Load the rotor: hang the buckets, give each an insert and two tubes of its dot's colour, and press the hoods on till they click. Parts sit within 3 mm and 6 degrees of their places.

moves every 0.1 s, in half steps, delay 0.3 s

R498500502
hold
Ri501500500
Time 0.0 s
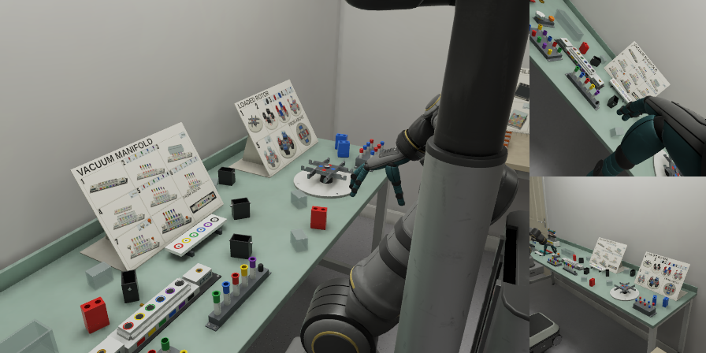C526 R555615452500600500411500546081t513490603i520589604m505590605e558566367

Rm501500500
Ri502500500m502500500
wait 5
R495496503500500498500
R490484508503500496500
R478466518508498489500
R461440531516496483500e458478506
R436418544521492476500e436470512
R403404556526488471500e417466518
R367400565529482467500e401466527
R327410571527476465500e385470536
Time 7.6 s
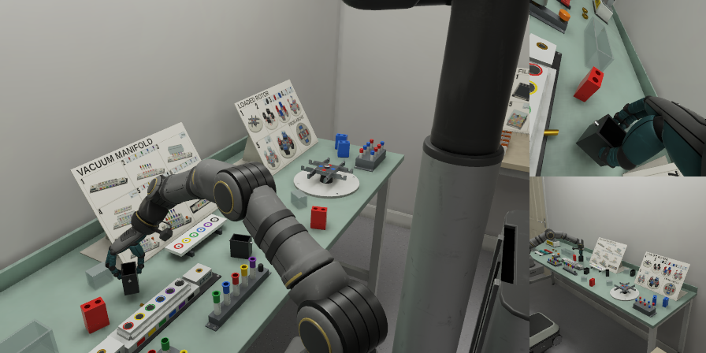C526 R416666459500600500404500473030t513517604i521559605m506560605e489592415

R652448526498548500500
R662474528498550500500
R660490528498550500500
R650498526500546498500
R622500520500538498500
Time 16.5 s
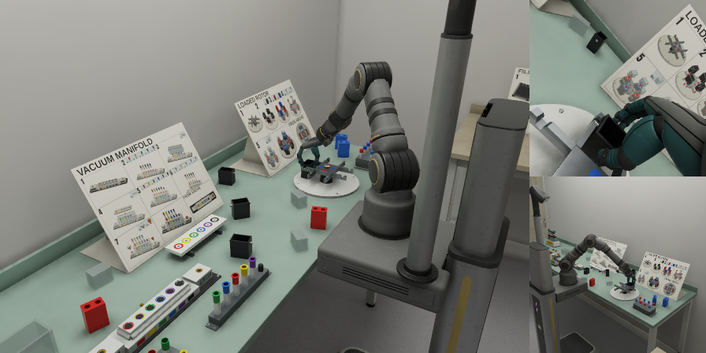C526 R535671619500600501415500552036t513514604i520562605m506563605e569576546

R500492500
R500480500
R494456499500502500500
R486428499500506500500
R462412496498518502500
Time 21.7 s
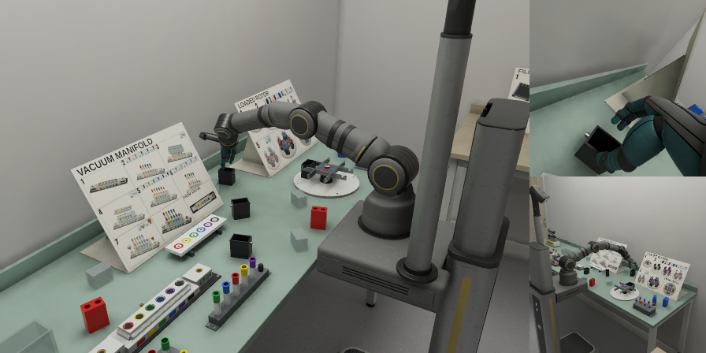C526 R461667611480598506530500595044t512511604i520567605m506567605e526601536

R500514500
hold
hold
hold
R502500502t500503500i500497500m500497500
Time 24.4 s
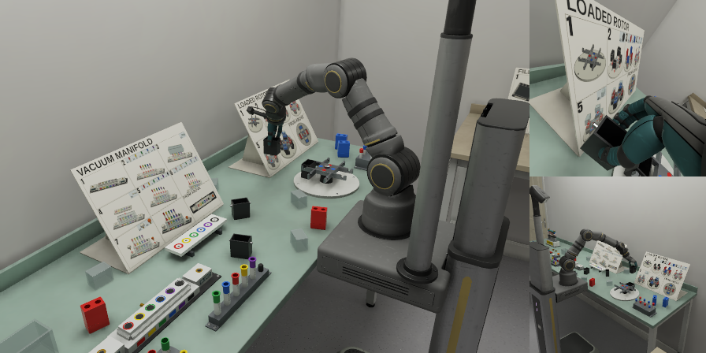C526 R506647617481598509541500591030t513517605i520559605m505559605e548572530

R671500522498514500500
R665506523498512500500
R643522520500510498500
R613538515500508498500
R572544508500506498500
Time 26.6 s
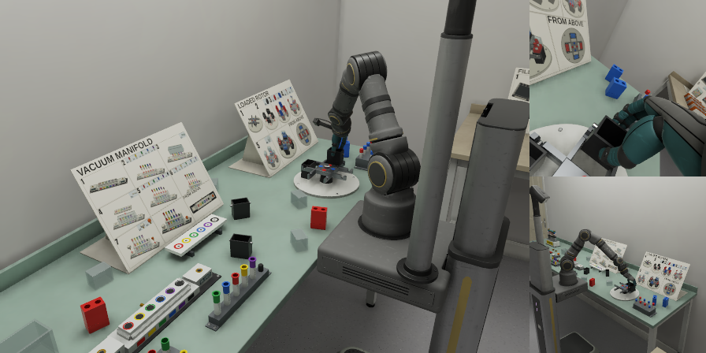C526 R560662625482598510553501585030t512517605i520559605m505559606e562568534

R500530500
R500522500
hold
hold
hold
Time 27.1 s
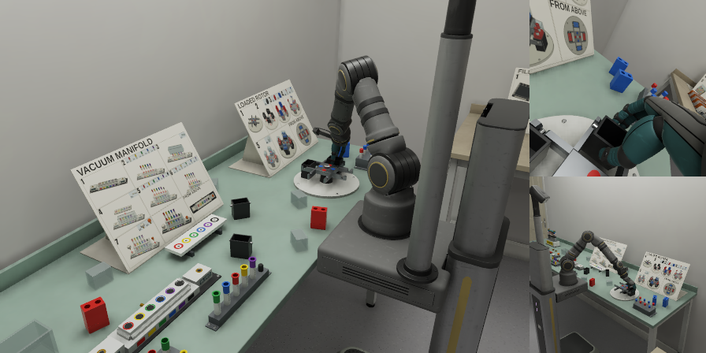C526 R560670625482598510553501585030t512517605i520559605m505560606e558572537

hold
Rt501505499i500497499m500498499
Rt499500500i500499500m500499500
Rt500499500i500501500m500501500
Rt500499500i500502500m500502500
Rt500498500i500503500m500503500
Rt500497500i500503500m500503500
hold
Rt501500500i500502500m500502500
hold
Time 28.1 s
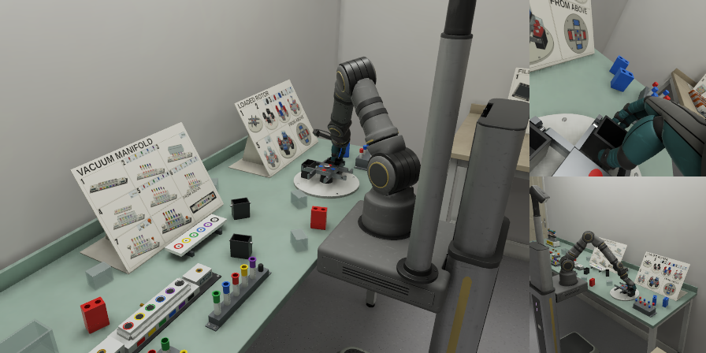C526 R560671625482598510553501585035t512514605i521562606m505562606e557573538

Ri499501500
R498490500t500501500
R498476500m500499500
R492450498
R480420496500496500500
R454408487500490498500e536460452
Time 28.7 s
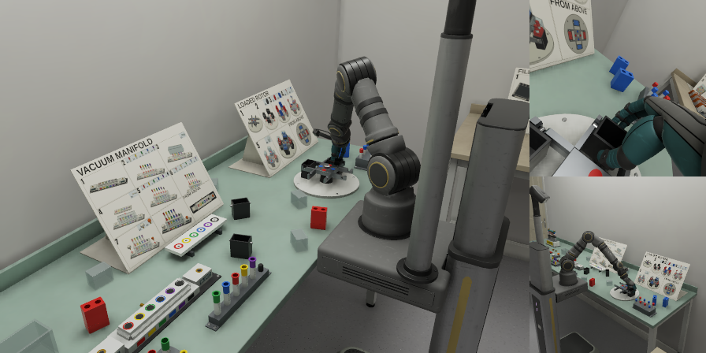C526 R560670625482598510553501585038t513514605i520564606m505565606e557573538

R418418473501482494500e516466448
R384446456504474491500e494476450
R358472443504468489500
R347488431505466487500
R345496420506464489500
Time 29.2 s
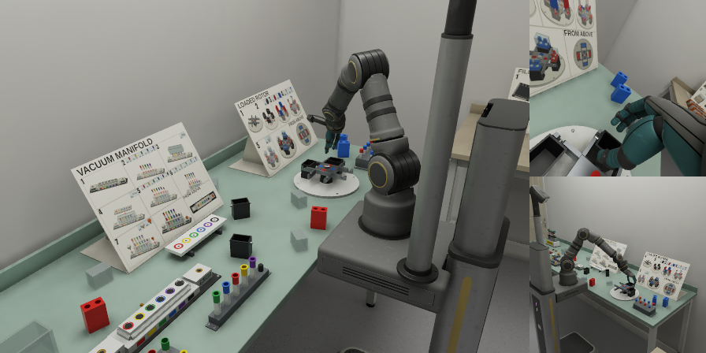C526 R552656622483598509548500588038t513514605i520564606m505564606e562566531

R349498409506464489500
R355500400508462489500
R360498393508462489500
R366500383508462489500
R372500374508462489500
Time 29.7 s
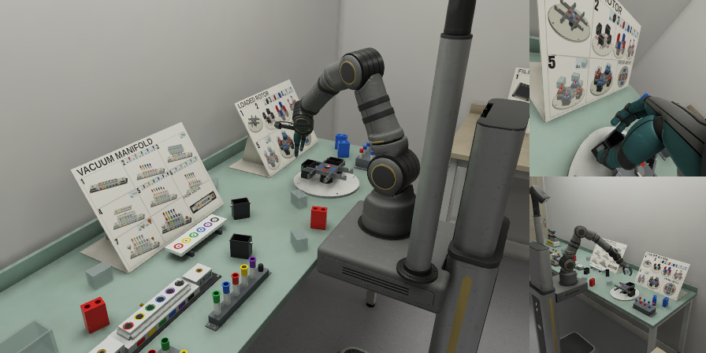C526 R522653607489599510525493597038t513514605i520564606m505564606e556564522

R378500365510462490500
R384500356510462492500
R391500350510462492500
R403510354509464494500
R420526368509468494500
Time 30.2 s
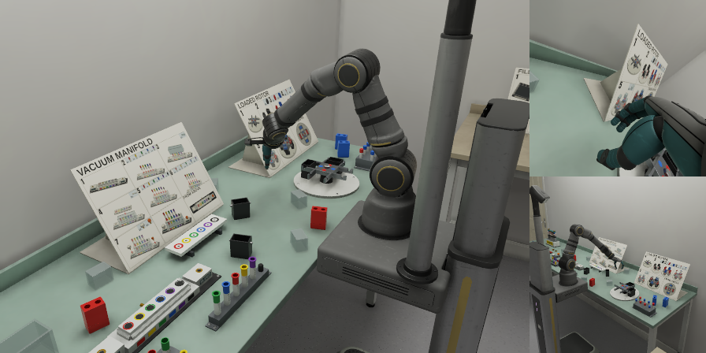C526 R495653582493599515497485599038t513514605i520564606m505564606e552563513

R443540399507476495500
R464544436
R482534468
R492520488500498500500
hold
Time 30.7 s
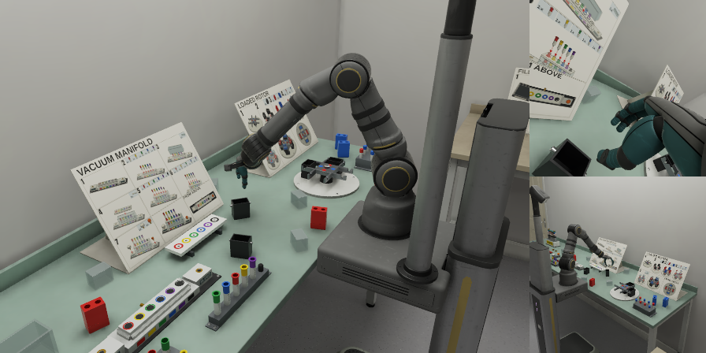C526 R478657555494598520475479594038t513514605i520564606m505564606e547564506

R500502500
hold
R502500502
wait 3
R501500504
hold
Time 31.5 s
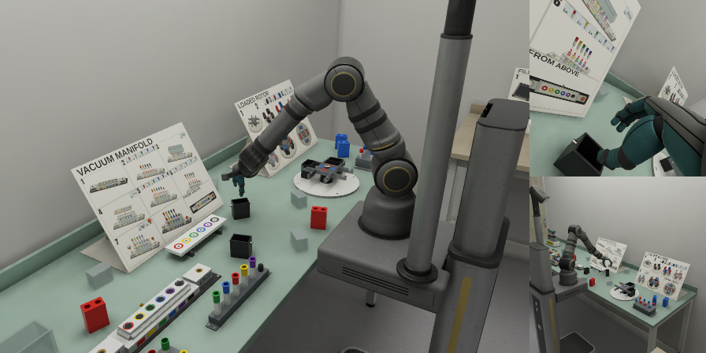C526 R476661552494598520473479594038t513514605i520564606m505564606e544566505

hold
hold
hold
Rt500496500i500504500m500505500
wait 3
R500500498500498500500
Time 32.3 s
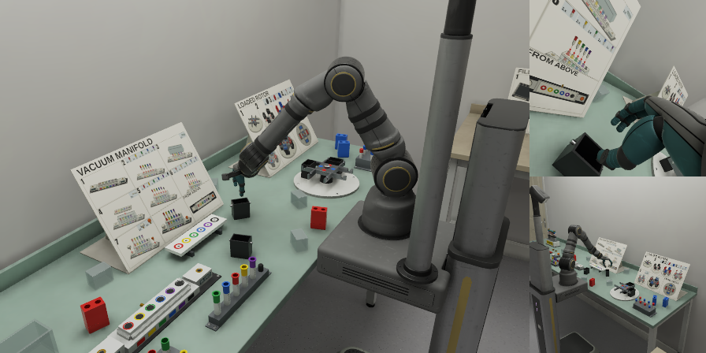C526 R477661553494598520473479594039t512514605i520565606m505565606e544566505

R502506492
R502514490
R502526492500498500500
R500536498
R502544500
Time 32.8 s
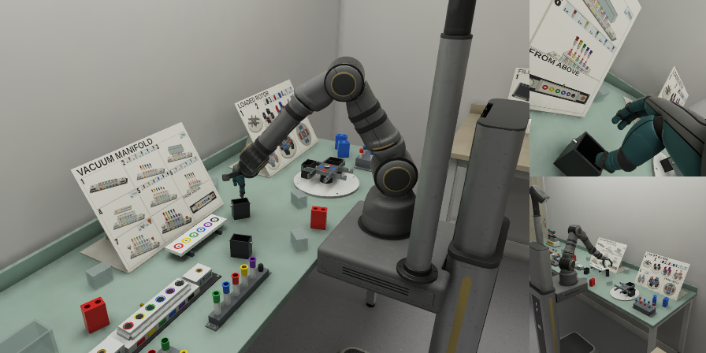C526 R477661552494598520472479594046t512511605i520568606m505569606e544566505

R500546502e472520509
R500546500
R500538502
R500530500
R502518502
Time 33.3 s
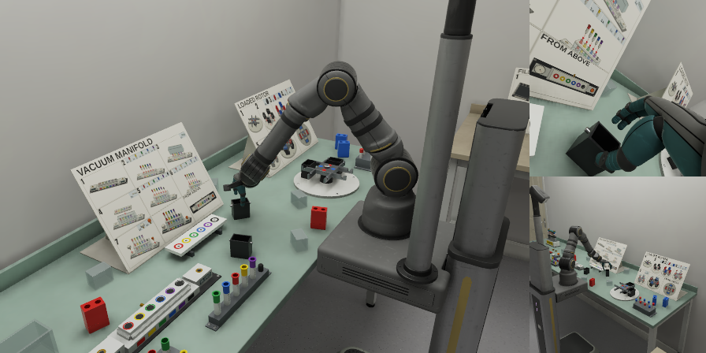C526 R477669551494598520472479594046t512511605i520568606m505569606e539569504

hold
hold
hold
R500500500
hold
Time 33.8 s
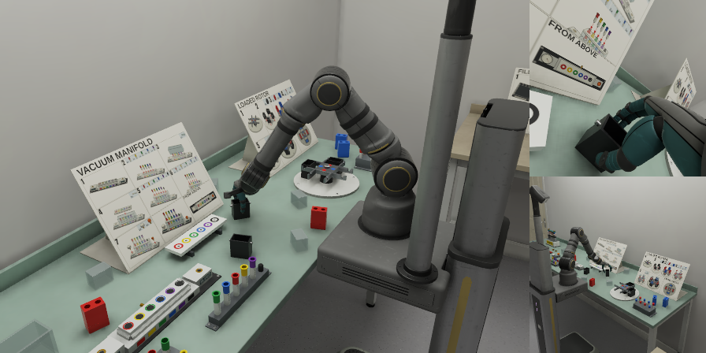C526 R477674551494598520472479594046t512511605i520568606m505569606e536572505

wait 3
R500500500
hold
hold
Rt500507500i500495500m500494500
Rt500512500i500489500m500488500
Rt500513500i500488500m500487500
Rt500502499i500498499m500498499
Rt501505498i500499499m500499498
Rt501510498i500498499m500497498
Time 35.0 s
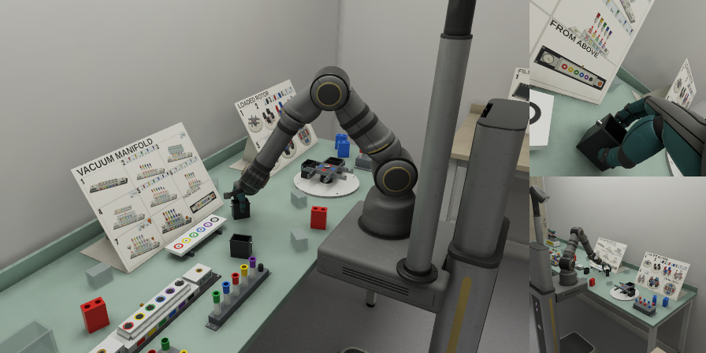C526 R477674551494598520472479594032t512517605i520562606m506561606e536572505

R500490502t501510498
R501476506i499496500m500495499
R505446524500496500500t501510498i499495499
R512412551500492500500
R525388591500486500500
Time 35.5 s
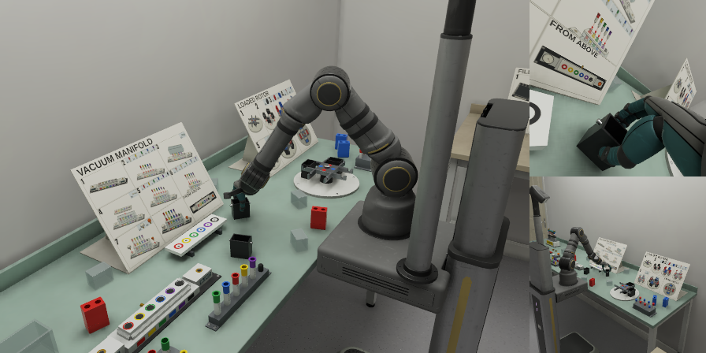C526 R477674551494598520472479594031t513518604i520562605m506561605e536572505

R540378626498478500500
R558394648500474500500
R573422653500470500500
R577454634502470500500
R573478604500476500500
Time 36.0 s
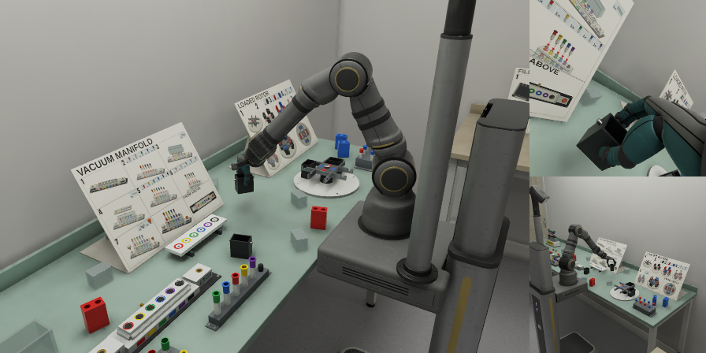C526 R481655566492598519464480591031t513518604i520561605m506561605e548564508

R562492576500480500500
R558498558500484500500e528498532
R555502550500484500500e543498541
R555502542500486500500
R554500535500486500500
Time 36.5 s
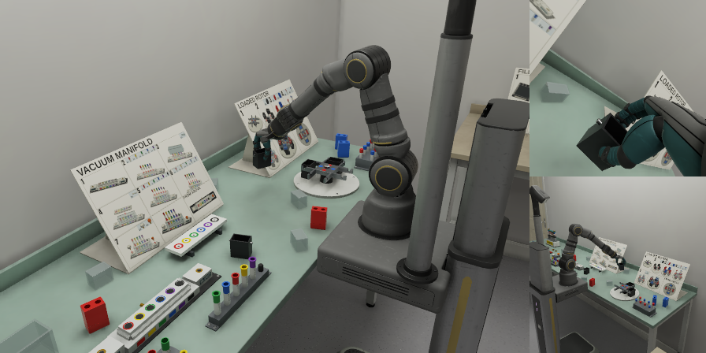C526 R495648589489598517448479583031t513518604i520561605m506561605e558561513

R555498533500488500500
R555496531500488500500
R559498530500488500500
R571498531500486500500
R584498529500484502500
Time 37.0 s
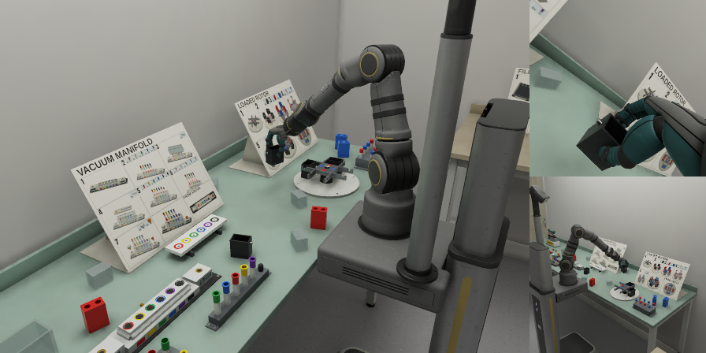C526 R506648597487598516440480577031t513518604i520561605m506561605e568561522

R598496528500480502500
R624496523502478502500e612522500
R654496516502474500500e602516480
R679498503502472500500e587510460
R691502491500470502500e575510454
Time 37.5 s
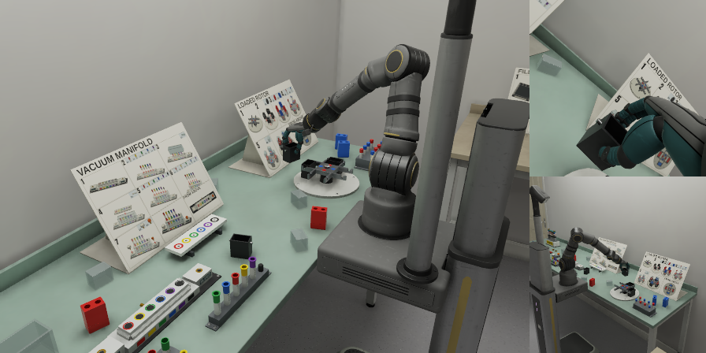C526 R521648602486598514432480570031t513518604i520561605m506561605e585563528

R677518480500472502500e558512463
R652536475500478500500t500509498
R602546480500486500500
R560544487498492498500e519514508
R524530495e504506511
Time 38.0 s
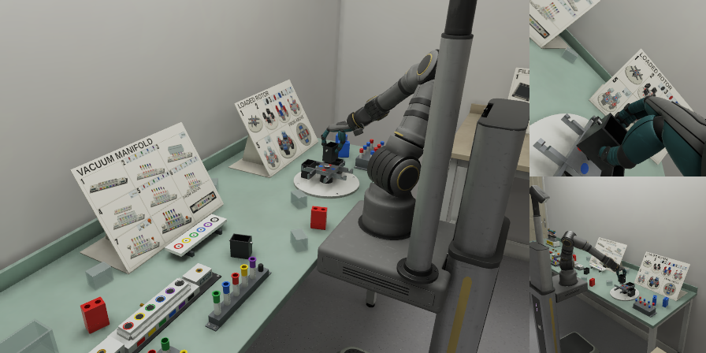C526 R556649602482598512419478555031t513518604i520561605m506561605e604566522

R509516498e494500509
hold
hold
hold
hold
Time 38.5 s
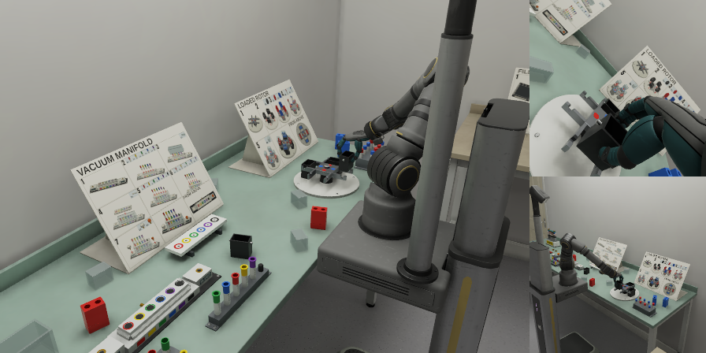C526 R567656599482598511417479551031t513518604i520561605m506561605e608569522

R496502501498500498500
R496508501499500496500
R496518501
R498528502499500496500
R498536500
R498540500
R498542500
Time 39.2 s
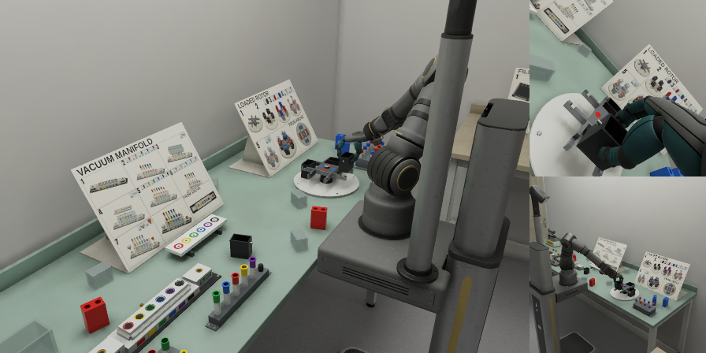C526 R566657599484598510416481551031t513518604i520561605m506561605e608569523

R498544500
R498542502
R498538500
R498530502
R498522500
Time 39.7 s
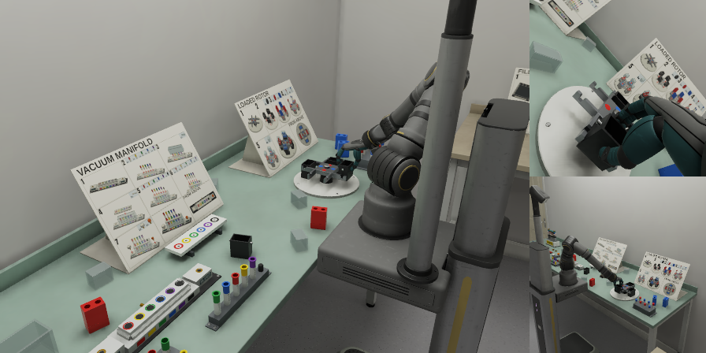C526 R566666599485598510416482551031t513518604i520561605m506561605e611573527

hold
hold
hold
hold
hold
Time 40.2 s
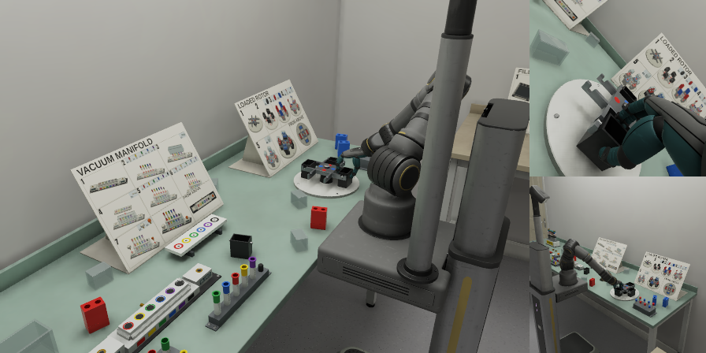C526 R566672599485598509416482551031t513518604i520561605m506561605e614577530

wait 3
Rt500505499i500498500m500498499
Rt500499500i500499500m500499500
Ri500501500m500501500
Rt500499500i500502500m500502500
R498500502t500499500i500503500m500503500
Rt500499500i500502500
Rt500499500m500503500
hold
Rm500504501
hold
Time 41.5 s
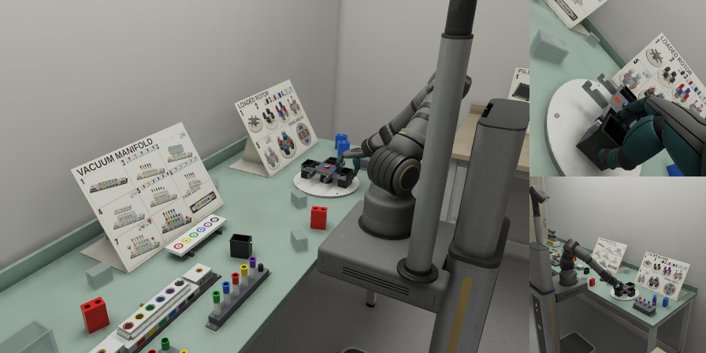C526 R566672599485598510416482551035t512515604i520564605m506562605e614577530

R498490502m500505501
R496474501
R493444496500496500500
R486408487500492500500m500500499
R469376463500480498500
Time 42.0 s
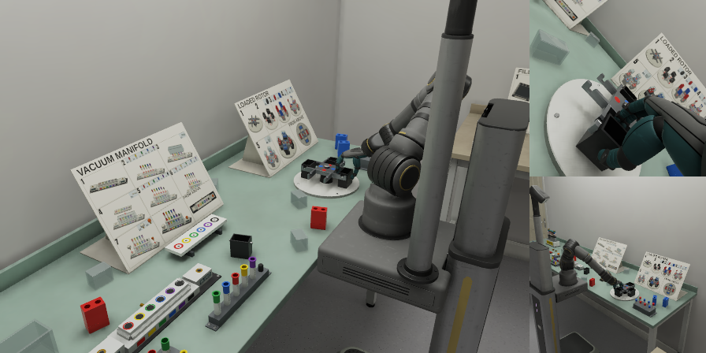C526 R566671599485598510416482551036t512515604i520564605m506563605e614577529

R442356435499464496500m500499500
R419360406497450495500m500499500
R402378391497440495500
R407414396497442495500
R425450418497454495500e363490452
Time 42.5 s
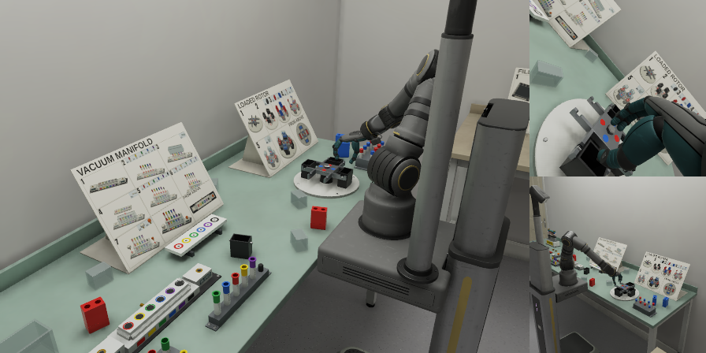C526 R562653595485598509412482543038t512514604i520564605m506566605e601564520

R452476445496470497500
R475490473498484500500
hold
hold
R500500500
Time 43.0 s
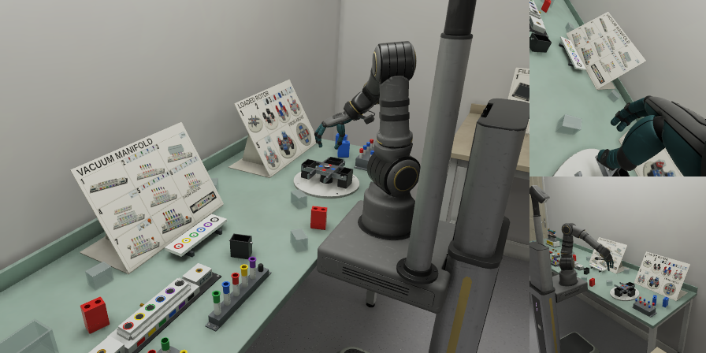C526 R546635576487599503401487511038t512514604i520564605m506565605e570557506

hold
hold
hold
hold
hold
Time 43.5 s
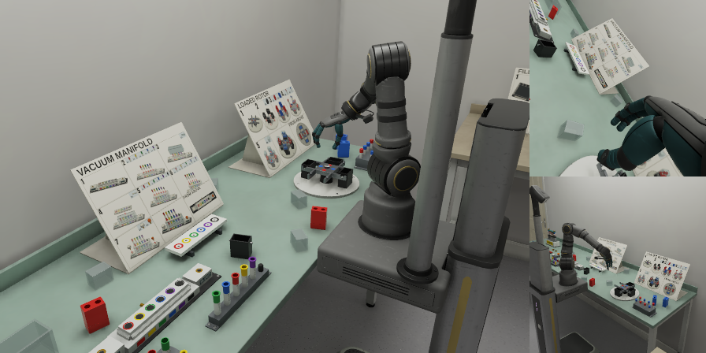C526 R545635575486599502401486508038t512514604i520564605m506565605e568558506

hold
R497500504
R496500509504502501500
R492502521510506502500
R487502532516508503500
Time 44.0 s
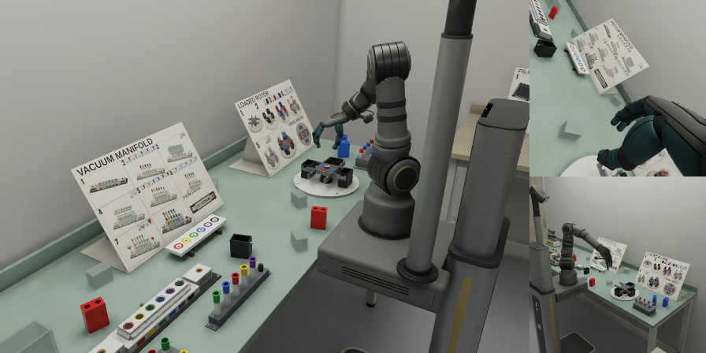C526 R545635575486599502401486508038t512514604i520564605m506565605e568558506

R483502545522514502500e518498502
R480502557526518503500
R481504566530522502500
R483508574532528502500
R486512579531532498500
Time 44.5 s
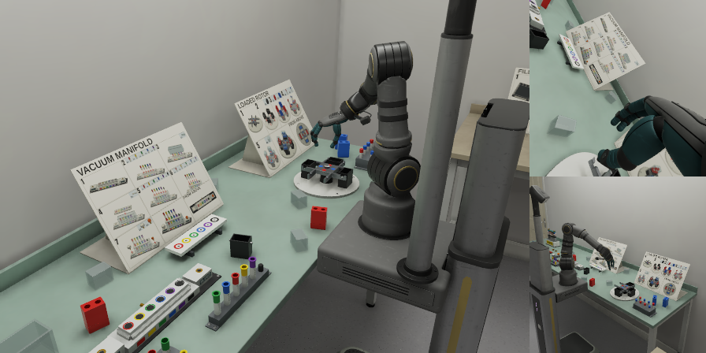C526 R543635579485598509402484511038t512514604i520564605m506565605e570557506

R492518580529538496500
R499528575527544489500e530504524
R509540569522548484500e525506529
R515556556513550474500e517508538
R519570538505548464500e513510546
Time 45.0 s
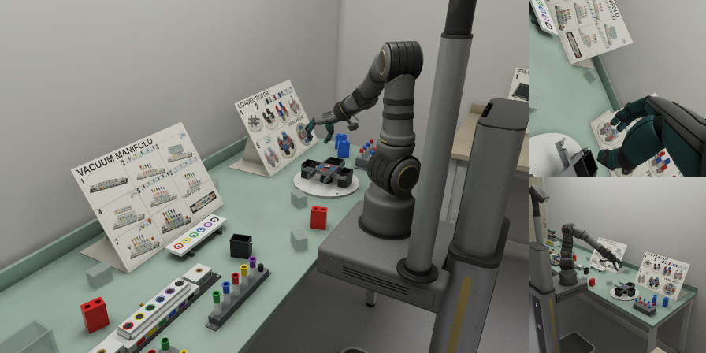C526 R540637593488595530405480524038t512514604i520564605m506565605e576557509

R516580513497538455500e502512549
R500578488490524447500e490514549
R477568463483504444500e475512542
R450554445478484445500e463510531
R427542428474466448500e453508523
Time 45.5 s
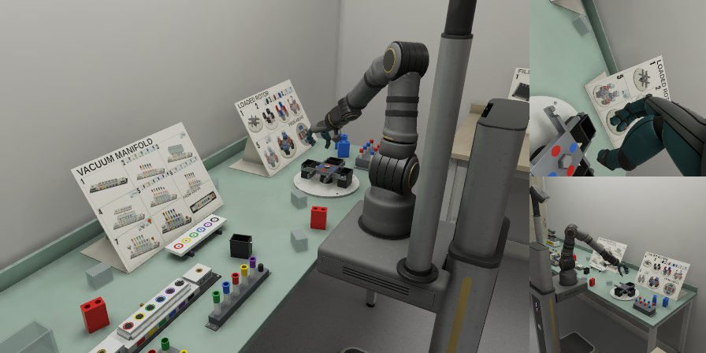C526 R544648606518590540416493554038t512514604i520564605m506565605e581559517

R411534413469454453500e448508516
R403530395462444458500e445508509
R396526377456436465500e444508503
R393522362451428472500e442508496
R391518350449424480500e443508491
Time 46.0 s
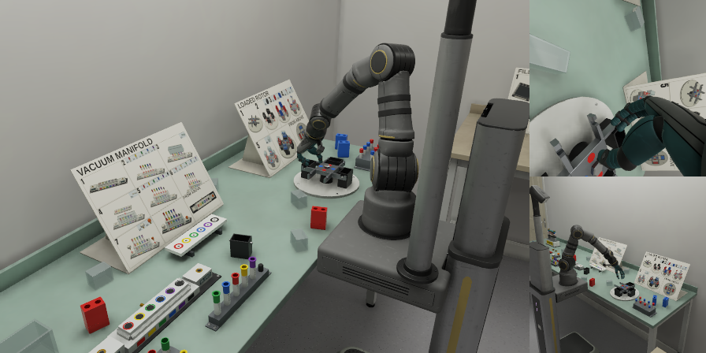C526 R535659595547582532416532543038t512514604i520564605m506565605e573561523

R393512340447420487500e444508485
R395504334448418496500e447508479
R399496331448418504500e450506476
R405490332449420510500e453506472
R412482338452422517500e457506471
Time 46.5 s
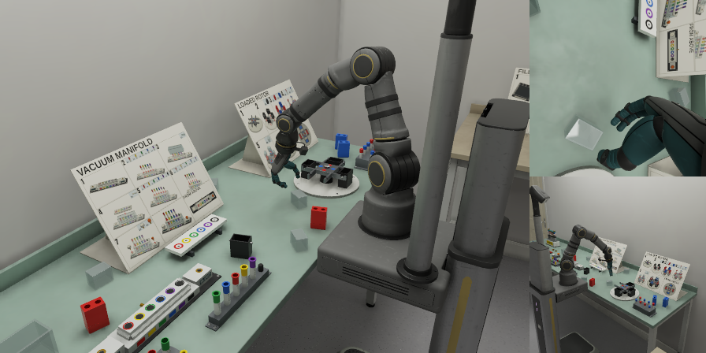C526 R514663567549582530417554487038t512514604i520564605m506565605e562562522

R419478343455428522500e463506470
R427474353458434526500e467506469
R437474365462442527500e473506470
R447472379466448526500e477504473
R457474398471456525500e480504476
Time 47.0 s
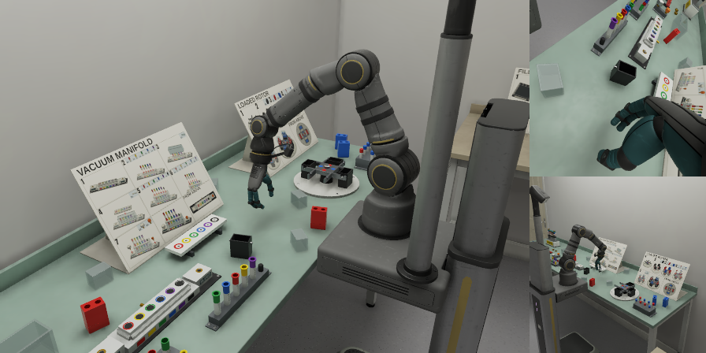C526 R495662533529593522439535429038t512514604i520564605m506565605e553564517

R466476416477464522500e486502479
R475480434482474519500e489502484
R483486454487482514500e494502489
R491490476492490509500e495502493
R496496491
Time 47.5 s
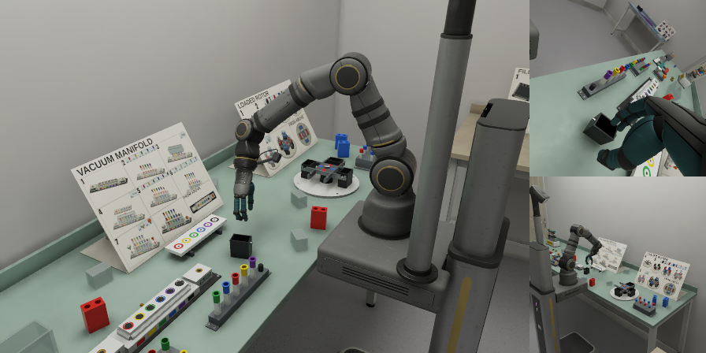C526 R483657508507600506466508406038t512514604i520564605m506565605e548565511

hold
hold
hold
hold
hold
